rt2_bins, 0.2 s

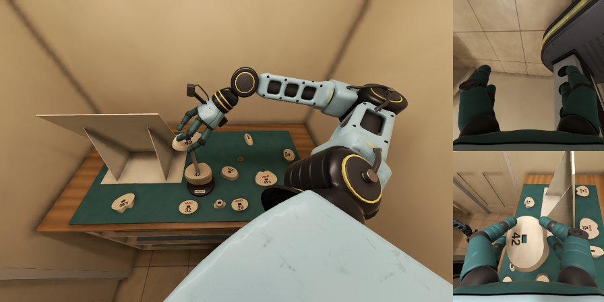R 416 -201 1161, 38 69 -61, 82 -55 -11, 32, tips 19 -25 130, 19 24 130, -19 41 131, -19 -45 131. L -79 289 505, -42 -12 -90, 62 -76 -19, 112, tips 19 66 131, 19 -66 131, -19 -66 131, -19 66 131. Base. Head -46 50. Camera 104 -56 1479, 44 -46 -77, -72 -70 0

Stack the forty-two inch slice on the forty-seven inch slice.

0 129 125 122 128 128 112 181 128 128 128 128 128 128 128 128 128 128 128 128 128 128 128 128 128 128 0 128 128 128 128 128 128 128 128 128 128 128 128 128 128 128 128 128
